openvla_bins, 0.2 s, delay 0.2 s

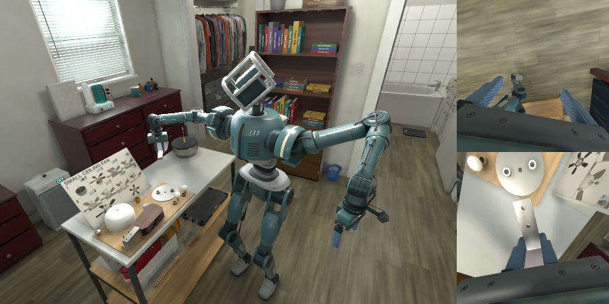R -416 -2 1461, 3 87 49, -98 12 -15, 26. L 407 289 831, 3 87 49, -79 32 -53, 110. Base. Camera 906, -4 -87 -49

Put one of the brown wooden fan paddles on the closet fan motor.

129 104 160 127 118 123 1 128 128 128 128 128 128 255 128 128 128
